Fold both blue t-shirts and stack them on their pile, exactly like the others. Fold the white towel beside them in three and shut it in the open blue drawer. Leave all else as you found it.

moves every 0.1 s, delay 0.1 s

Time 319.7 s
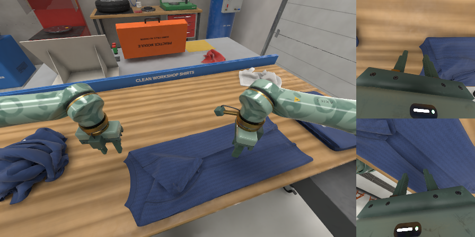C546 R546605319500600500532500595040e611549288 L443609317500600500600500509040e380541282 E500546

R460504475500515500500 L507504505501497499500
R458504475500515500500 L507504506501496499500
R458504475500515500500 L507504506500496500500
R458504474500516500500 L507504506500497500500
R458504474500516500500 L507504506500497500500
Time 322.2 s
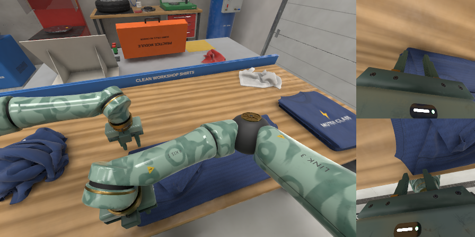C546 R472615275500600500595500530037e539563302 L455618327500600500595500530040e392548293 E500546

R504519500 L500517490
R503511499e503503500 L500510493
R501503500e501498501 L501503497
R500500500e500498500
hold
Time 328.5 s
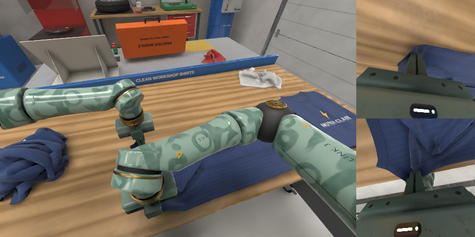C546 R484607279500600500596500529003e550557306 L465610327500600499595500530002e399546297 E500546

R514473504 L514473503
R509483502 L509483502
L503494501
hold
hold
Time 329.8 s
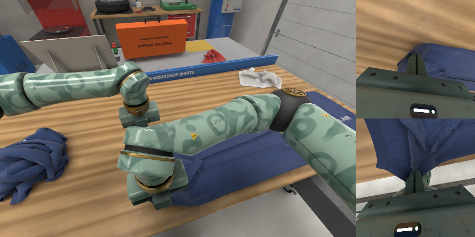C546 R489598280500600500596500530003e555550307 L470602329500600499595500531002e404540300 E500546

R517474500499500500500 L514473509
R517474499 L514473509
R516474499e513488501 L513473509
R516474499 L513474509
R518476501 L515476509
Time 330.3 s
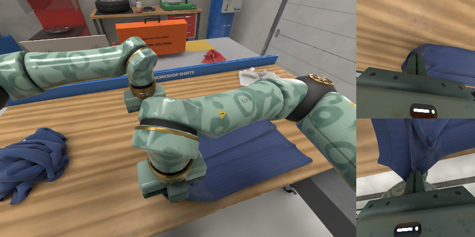C546 R497585279500600500595500530003e562543308 L476588333500600500595500530002e411532303 E500546

R520477502 L518477509
R521478503 L520478509501500500500
R521478503 L519478508
R520478503 L519477508
R519480502 L518479508
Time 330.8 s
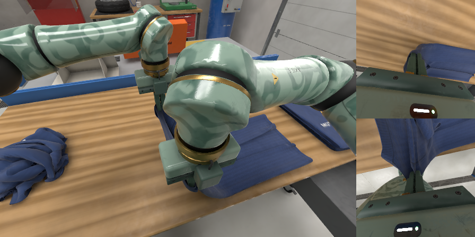C546 R508572281500600500595500530003e573535307 L486576338500600500595500530002e421524305 E500546

R512488501 L511487505
R504495500
hold
L499500500
hold
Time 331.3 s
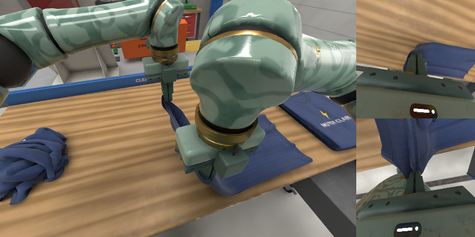C546 R513567282500600500595500530003e578531306 L491570341500600500595500530002e428521306 E500546

R501500499
hold
hold
hold
hold
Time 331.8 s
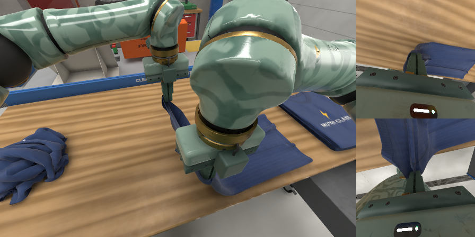C546 R513567282500600500595500530003e578531306 L491570341500600500595500530002e427521306 E500546

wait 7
B500499500
B502493500
B506482500
B510471500
B513461500
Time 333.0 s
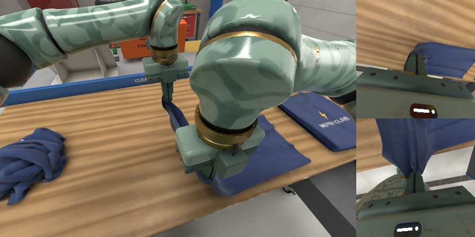C546 R513567282501600500595499530003e579531306 L491570341501600501595499530002e429521306 E500546

B515452500
B517446500
B518441500
B520438500
B520437501
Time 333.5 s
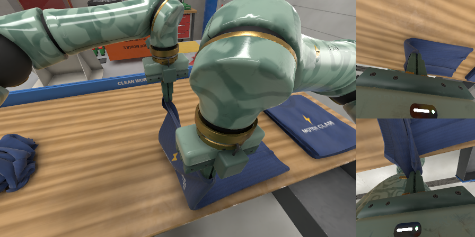C546 R513567282500600500596500530003e579531306 L491570341500600500595500530002e428521306 E500546

B520439500
B518443500
B516449500
B514456500
B511465500
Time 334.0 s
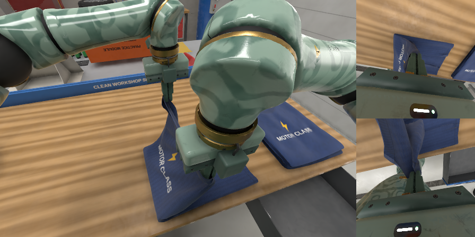C546 R513567282500600500596500530003e578531305 L491570341500600500595500530002e427521305 E500546

B508475500
B505486500
hold
hold
hold
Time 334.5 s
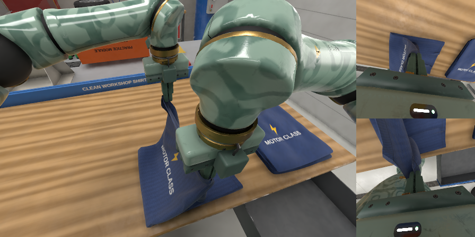C546 R513567282500600500596500530003e578531306 L491570341500600500595500530002e427521305 E500546

hold
hold
hold
hold
hold
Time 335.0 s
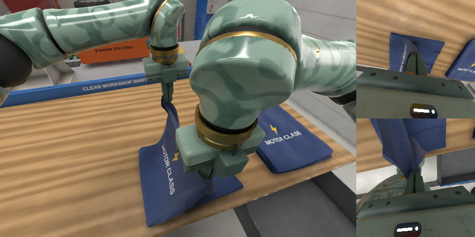C546 R513567282500600500596500530003e578531306 L491570341500600500595500530002e427521306 E500546

hold
hold
hold
hold
hold
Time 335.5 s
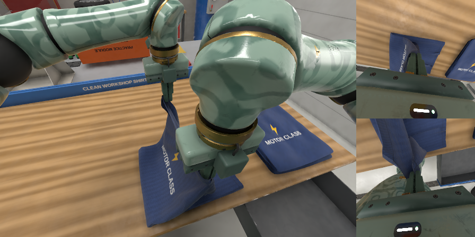C546 R513567282500600500596500530003e578531306 L491570341500600500595500530002e427521306 E500546

hold
hold
R498499499 L498499499 B500499500
R497499498 L497499498 B501498500
R497500498 L496499498 B502497499
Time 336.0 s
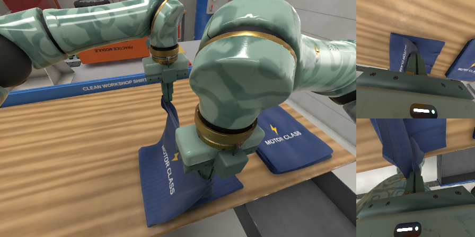C546 R513567282500600500596500530003e578531306 L491570341500600500595500530002e427521306 E500546

R496500498 L496500499 B502496499
R495500497 L495500498 B502494499
R494499496 L494500497 B502494499
R494499497 L493499497 B502493499
R492500497 L491499497 B502493499
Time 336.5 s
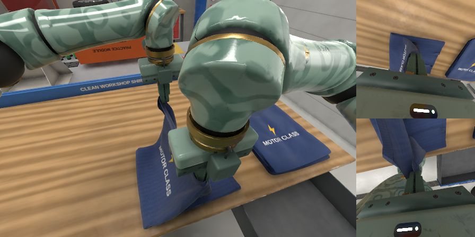C546 R510567281500600500595500530003e575531307 L488570340500600500595500530002e424521305 E500546

R491500496 L491499496 B503492499
R491499496500499500500 L490499496500499500500 B504491499
R491499496 L490500496 B504491499
R491500496 L490500496 B503491498
R490500495 L489499496 B503490498
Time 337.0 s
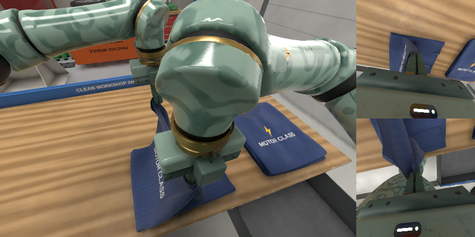C546 R505567279500600500595500530003e569530307 L483570338500600500595500531002e419521304 E500546

R490499494 L489499495 B504490499
R490499495 L489500496 B504490499
R489500496 L488500496 B504490498
R489499496 L489499496 B504490498
R491499495500499500500 L490499496 B504490499
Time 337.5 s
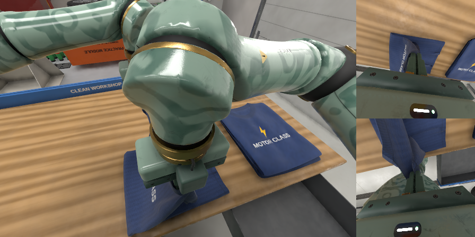C546 R500567277500600500595500530003e562530308 L477570336500600500595500531002e413521302 E500546

R491500495 L490499496500499500500 B503491499
R491500496 L490499496 B503491499
R491499496 L490499496 B503491498
R492499496 L491500496 B503492499
R493500496 L493500497 B503493499
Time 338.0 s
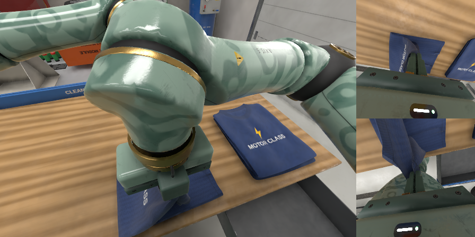C546 R495567275500600500595500531003e557529308 L472570334501600500595499532002e407521300 E500546

R493500497 L493499497 B503494499
R494499497 L493499498 B502495499
R496499497 L495499498 B502495499
R497499497 L496499498 B501496499
R498500498 L497499499 B501497500
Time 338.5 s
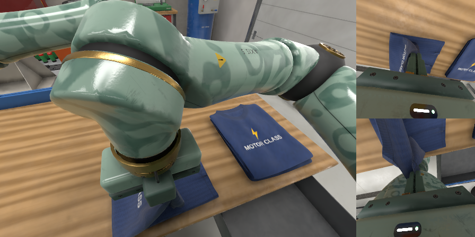C546 R491567274500600500595500531003e553529308 L468570332500600500595500532002e404521298 E500546

R498500498 L498500499
L499500499 B500499500
R499499499 L499500499
L499499499 B501499500
R499499499 L499499499
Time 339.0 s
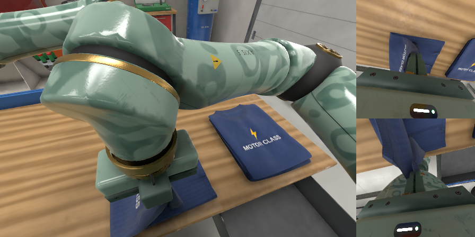C546 R490567273500600499595500531003e551529307 L467570332500600500595500532002e403522298 E500546

R498500499 L498500500 B501498500
R497500498 L497499499 B501497499
R497500497 L497499498 B501496499
R497499498500499500500 L497499498 B501496499
R496499498 L495500498 B501496500
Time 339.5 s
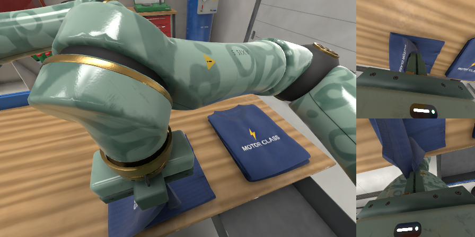C546 R489567273500600500595500531003e550529307 L466570332500600500595500532002e402522297 E500546

R496500497 L494499498 B502496500
R495500497 L495499497501499500500 B502496499
R495499498 L495500498 B502495499
R496499497 L495500498 B502495499
R496500496 L495499497 B502495499
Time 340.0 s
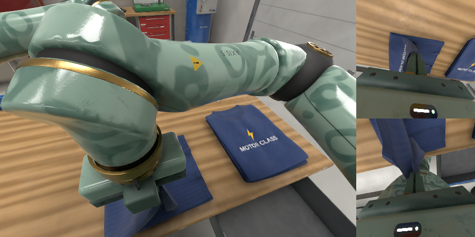C546 R486567272500600499595500532003e547529307 L463570330500600501595499532002e399522296 E500546

R495500497 L495499498 B502495499
R495499498 L495499498 B501495500
R496499498 L495500498 B501496500
R496500497 L495499498 B502496499
R496500497 L496499498 B502497499
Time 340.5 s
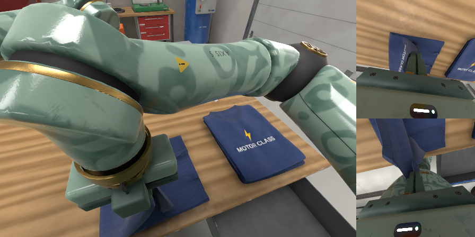C546 R484567271500600499595500532003e544528306 L460570329500600501595499533002e396522294 E500546

R498500499 L498500499 B501497500
R498499498 L498500499 B501497500
L498499498
R499499499
R499500499
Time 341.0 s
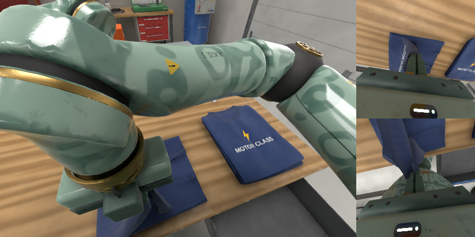C546 R482567270500600500595500532003e543528306 L459570329500600501595499533002e395522293 E500546

L499500500
hold
hold
hold
hold
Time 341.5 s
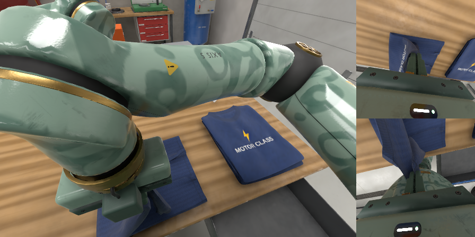C546 R482567270500600500595500532003e543528306 L458570329500600501595499533002e395522293 E500546

hold
hold
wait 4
R507508502498500505500 L507507502500500504500
R513516504497500509500 L514516504500500509500
R518519506496500511500 L520520506500500511500
